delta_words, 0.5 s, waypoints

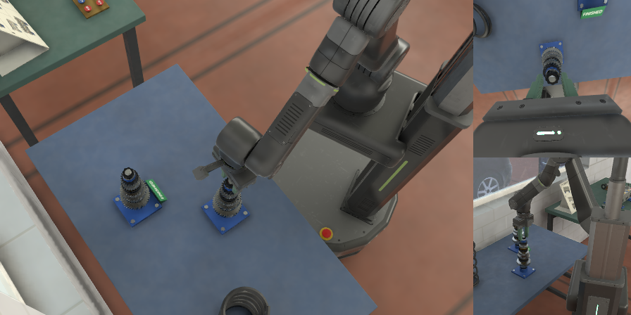R 74 1162 460, 0 100 0, -56 0 83, 36. Base. Camera 1397, 7 91 41, 100 -7 0

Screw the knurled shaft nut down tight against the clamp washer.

R left 1 down 1 tipaway 0 close 16 B500500500
